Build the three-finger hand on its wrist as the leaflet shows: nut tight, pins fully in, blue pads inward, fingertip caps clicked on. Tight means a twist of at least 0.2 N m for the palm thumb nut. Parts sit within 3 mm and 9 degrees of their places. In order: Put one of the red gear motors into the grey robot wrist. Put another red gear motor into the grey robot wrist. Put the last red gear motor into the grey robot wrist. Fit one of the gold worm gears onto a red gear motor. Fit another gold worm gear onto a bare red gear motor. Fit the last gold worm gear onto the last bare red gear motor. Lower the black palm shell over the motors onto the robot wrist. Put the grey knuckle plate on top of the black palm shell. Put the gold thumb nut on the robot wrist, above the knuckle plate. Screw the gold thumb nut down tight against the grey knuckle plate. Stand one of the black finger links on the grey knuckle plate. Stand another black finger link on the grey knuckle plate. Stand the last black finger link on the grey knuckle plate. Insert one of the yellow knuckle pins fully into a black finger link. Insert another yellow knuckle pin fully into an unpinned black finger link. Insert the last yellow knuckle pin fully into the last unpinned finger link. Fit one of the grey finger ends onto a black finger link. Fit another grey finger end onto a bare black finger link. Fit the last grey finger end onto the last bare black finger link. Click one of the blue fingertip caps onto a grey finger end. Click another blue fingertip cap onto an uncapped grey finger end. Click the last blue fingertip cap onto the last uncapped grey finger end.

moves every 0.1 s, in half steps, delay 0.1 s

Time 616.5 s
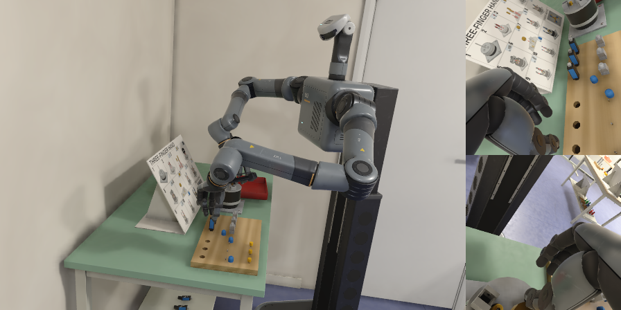C517 R518632617499600499584500446031t520527623i526575624m506575625r487540567e527548701 L498624512499600500543500410024t517473624i525433625m506433625r487460567e594578485

R473500515t494490501
R485500522t497488501
R499502525t500491501
R507500525t502494500e511488515
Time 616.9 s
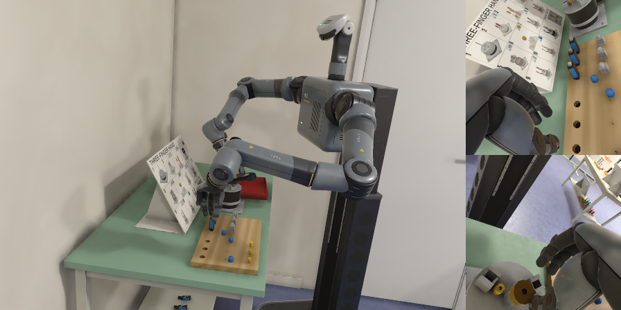C517 R514632620499600499585500447040t511519623i526575624m506575625r487540567e528547702 L497624513500600500544500410024t517473624i525433625m506433625r487460567e594578486

R514500523t504497500e511486515
R520500519t505500500
R523500512t505504500
R523498503t504506500
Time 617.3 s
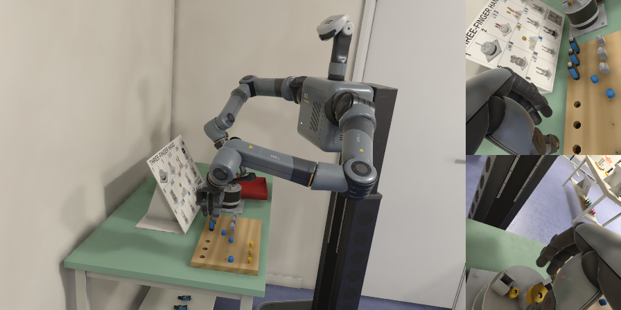C517 R516632624499600499584500446048t515511623i526575624m506575625r487540567e530545705 L497624513499600500543500410024t517473624i525433625m506433625r487460567e594579486

R522498487t503508500
R520500476t501508500
R513500468t499510500
R503500465t496513499
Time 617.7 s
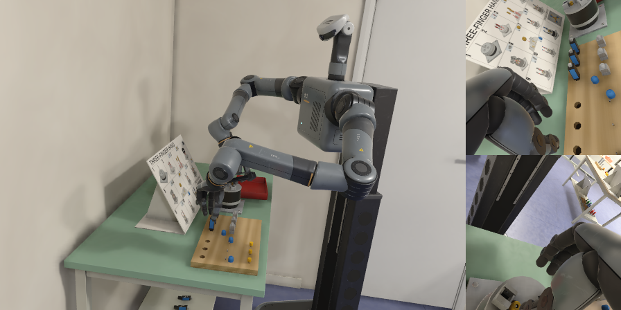C517 R520632623499600500584500446049t522510624i526575624m506575625r487540567e530546705 L497624513499600500543500410024t517473624i525433625m506433625r487460567e593578486

R491498464t496515499
R477498467t493516499 L500502494
R465498473t489515499
R462498481t484513499 L499504491
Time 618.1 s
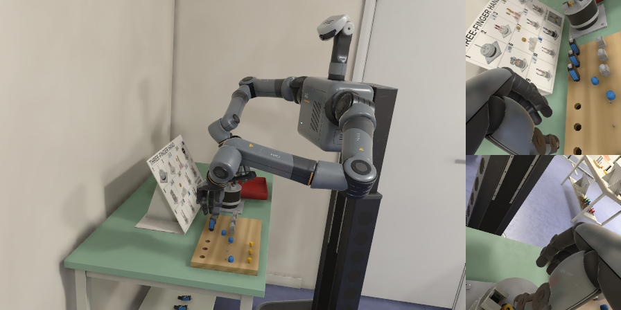C517 R519632620500600500583500445042t533517624i526575624m506575625r487540567e528547702 L498624514499600499543500410024t517473624i525433625m506433625r487460567e593578486

R465498486t480510499
R471498491t478505499
R480498496t476501499 L495506491501500498500
R482498501t475497499
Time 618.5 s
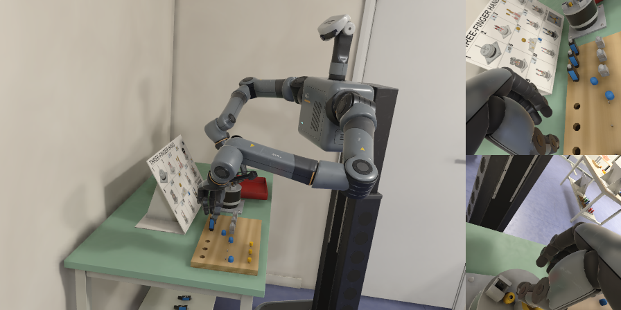C517 R517633622501600500583500445029t531529623i526575624m506575625r487540567e529547703 L498624513499600500543500410024t517473624i525433625m506433625r487460567e594578485

R471496503t478493499e498490499 L495504496
R457496504t480489500 L494504498
R459496501t479484500
R465496495t478479501 L493506497
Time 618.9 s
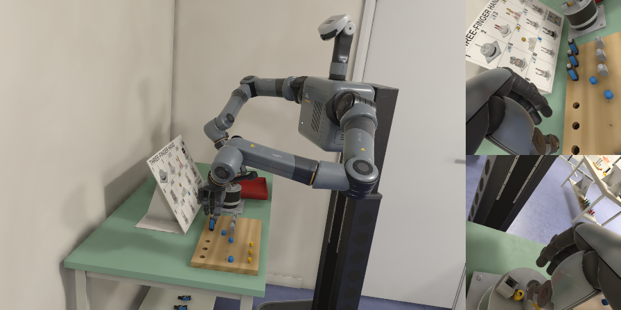C517 R514633626500600500584500446026t523532621i526575624m506575625r487540567e529546704 L498624513500600500544500410024t517473624i525433625m506433625r487460567e594578485

Rt486487499
Rt506497501 L498502499
Rt512502502 L502496505
R504498506t511504502
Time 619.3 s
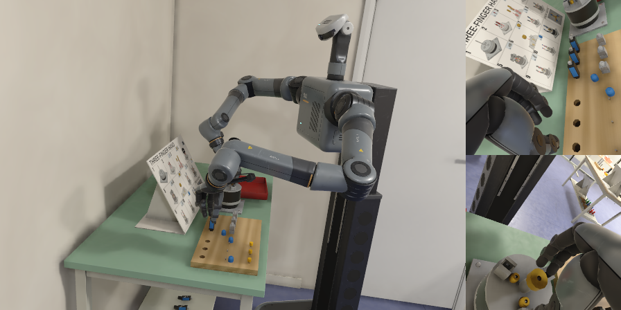C517 R511632624499600499585500447044t508515622i526575624m506575625r487540567e528546703 L497625512500600500544500410024t517473624i525433625m506433625r487460567e594578486

R500500504500516500500t506506501i500496500m500496500
R499502502500544500500t502506500
R499500502500548500500t501505499i500498500m500497499
R501500503500526500500t500501500i500499500m500499500 L503500499
